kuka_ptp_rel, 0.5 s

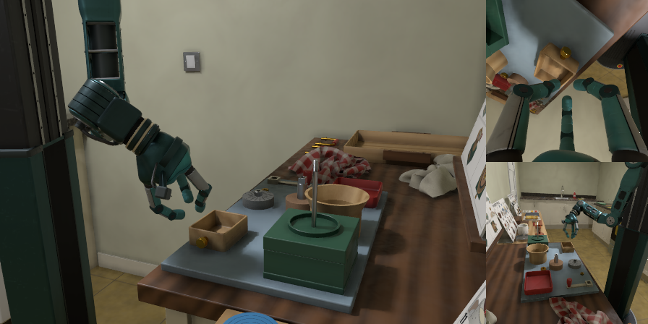R joints 75 5 104 52 -94 149, 289 -242 99, 27 42 -87, -91 40 -9, 26, tips 0 -21 153, 18 10 152, -18 10 152. Torso joints 825. Base. Camera 411 -966 380, -3 96 -27, 100 2 -2

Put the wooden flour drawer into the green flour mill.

PTP_REL {A1 0.26, A2 1.47, A3 -6.39, A4 -0.13, A5 -0.39, A6 1.25}
GRIP(26.1)
